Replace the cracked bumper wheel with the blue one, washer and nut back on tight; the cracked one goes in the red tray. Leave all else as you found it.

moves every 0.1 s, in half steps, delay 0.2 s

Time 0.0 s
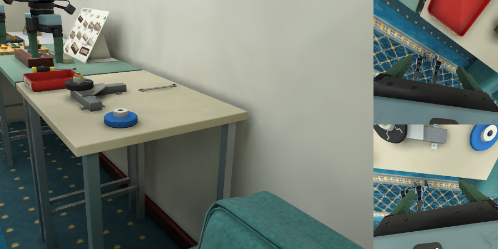C520 R400553521500600500581500442110e392496444 L332549584500600500581500441110e264507619

hold
B501499499
B503496495
B506491489
B510486484
B513482479
B515479475
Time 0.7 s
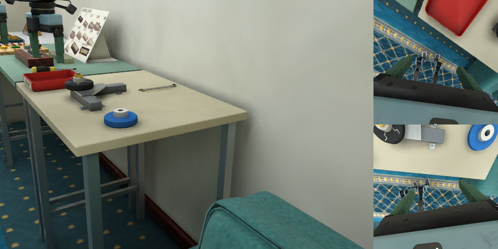C520 R402552519500600500580500440110e393496442 L335549583501600500580499440110e268507619

B517476470
B519472466
B521469463
B523466460
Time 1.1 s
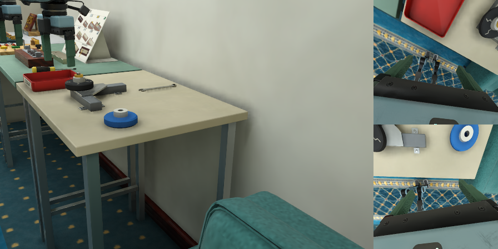C520 R415552508500600500576500435110e400496432 L352549577500600500575500434110e289507618

B524465458
B525463456
B526462454
B526462454
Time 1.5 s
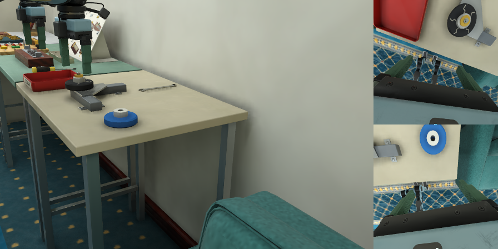C520 R432553489500600500567500426110e408496415 L379549565500600500567500425110e320507613

B526461454
B526461455
B525463457
B524465457
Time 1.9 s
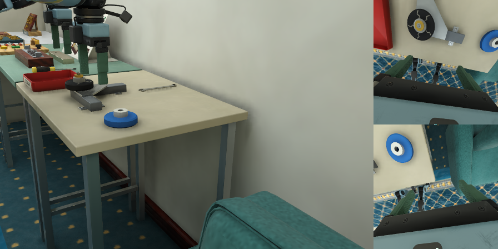C520 R450552464500600500556500417110e415496394 L407549547500600500555500417110e356507603

B523467460
B521469463
B519472467
B517476471
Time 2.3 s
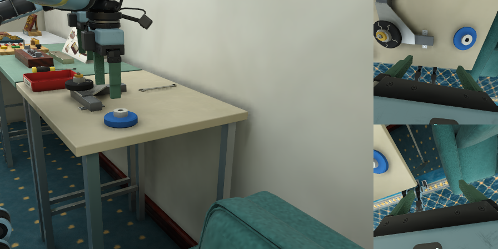C520 R462553439500600500545500411110e420496375 L431549526500600500544500410110e388507589

B515479475
B512483479
B509487484
B506492490
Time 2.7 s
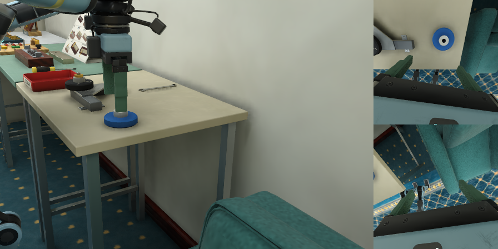C520 R470553420500600500536501407110e421496360 L446549510500600500536500407110e409507576

B503496495
hold
hold
hold
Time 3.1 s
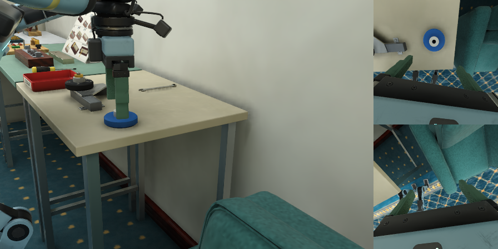C520 R472553413500600500533501406110e421496355 L452549503500600500532500405110e417507571

hold
hold
E508501
E528502
E558505
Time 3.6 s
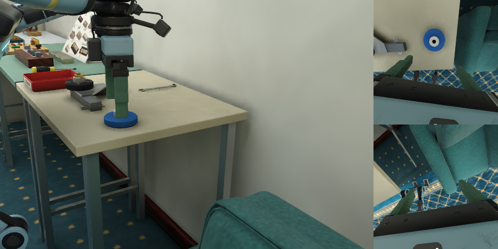C520 R472553413500600500533500406110e421496355 L451549504500600500532500405110e416507571

E590507
E618510
E639511
E650512
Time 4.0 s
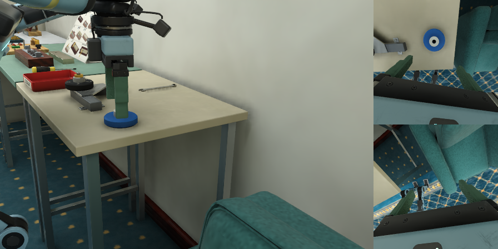C520 R472553413500600500533500406110e421496355 L451549504500600500532500405110e416507571

E653512
E644512
E626510
E599508
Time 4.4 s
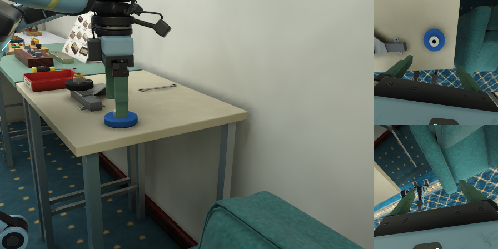C520 R472553413500600500533500406110e421496355 L451549504500600500532500405110e416507571

E566505
hold
hold
hold
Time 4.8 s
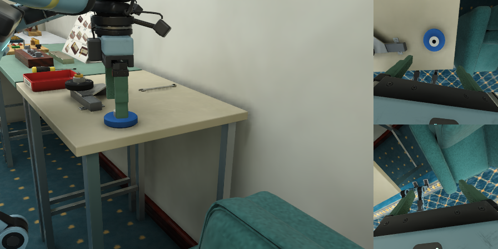C520 R472553413500600500533500406110e421496355 L451549504500600500532500405110e416507571

hold
hold
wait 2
L491502515500504500460
L479504533500510500460
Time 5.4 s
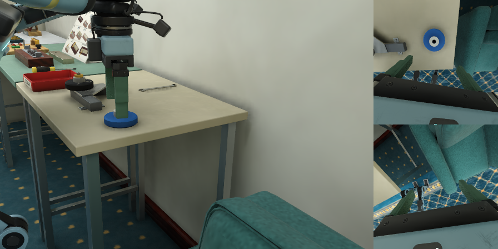C520 R472553413500600500533500406110e421496355 L451549504500600500532500405110e416507571

L463508561500520500460
L449512585500526500460
L440514598500530500460
L436514604501534502460e430524595
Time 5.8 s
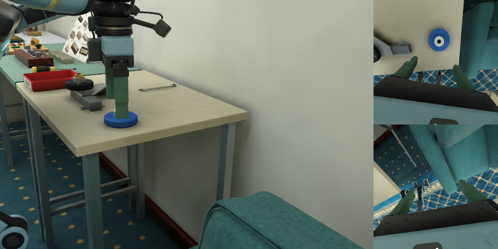C520 R472553413500600500533500406110e421496355 L447550511501600500524500403080e413509579

L434514605501534502472e418520592
L436512604501532502500
L436512604501532502500
L436514604501534502500
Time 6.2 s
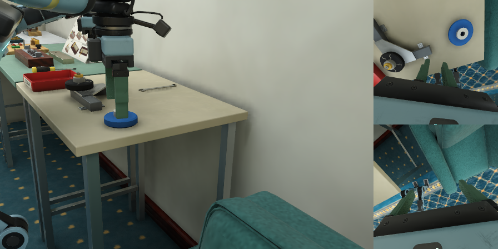C520 R472553413500600500533500406110e421496355 L433553533501600500501500400024e398514600

L436514604501534502500e386534564
L436516604501532502500e377528553
L440524598501532502500e377530542
L448532586501528502500
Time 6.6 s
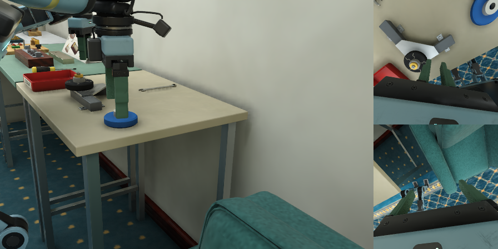C520 R472553413500600500533500406110e421496355 L419556556501600500476500403024e375522615

L468544553500516500500
L487550521502508499500
L498532505
hold
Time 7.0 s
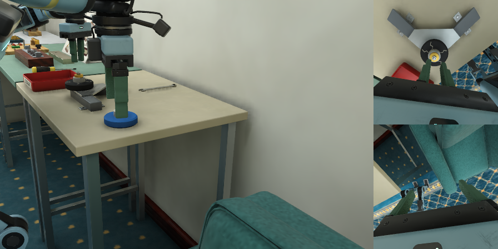C520 R471552413500600500533500406110e421496355 L408563573500600499458500409024e352529622

hold
hold
L502512499
L504524498
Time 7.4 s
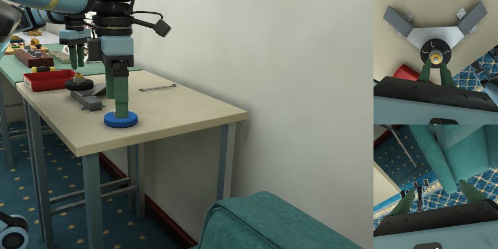C520 R471553413500600500533500406110e421496355 L408567574501600500457501410024e350530622

L504526498
L503522501
L500514500
L500508500500500500476
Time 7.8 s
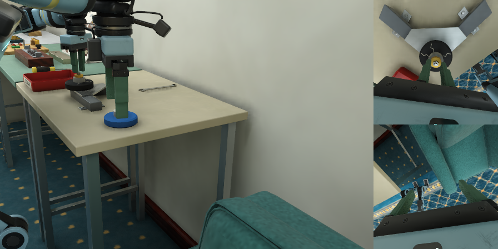C520 R472553413500600500533500406110e421496355 L409572574500600500457501410024e350532622

hold
hold
hold
L501502502500492500500
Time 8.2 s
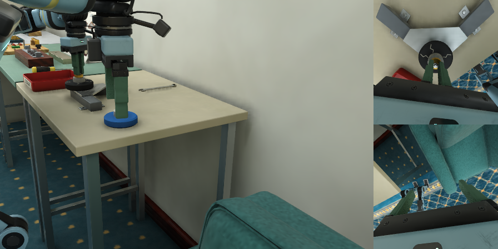C520 R471553413500600500533500406110e421496355 L409573574500600500457500410012e350532622

L501502502500452500500
L501500502500410500500e496496502
L501500502500392500500
L500500500500390500500
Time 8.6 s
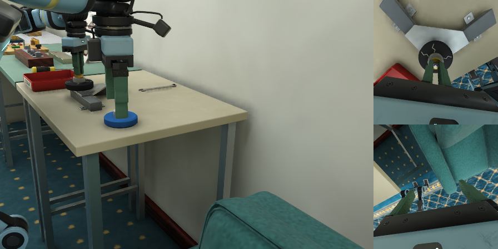C520 R471553413500600500533500406110e421496355 L409573574500600500480500402012e350532622

L500500500500388500500e498496501
L502500499500388500500
L502500499500390500500
L502500499502388499500
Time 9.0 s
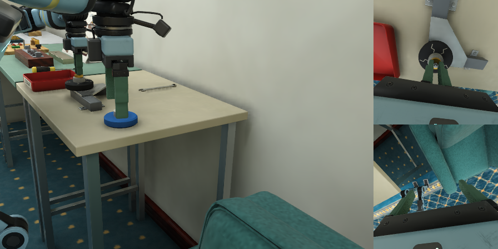C520 R471553413500600500533500406110e421496355 L409573574500600500559500420012e350531622

L501500497502388499500e502490499
L503500497500388500500
L503500497499390498500
L504500498499388498500
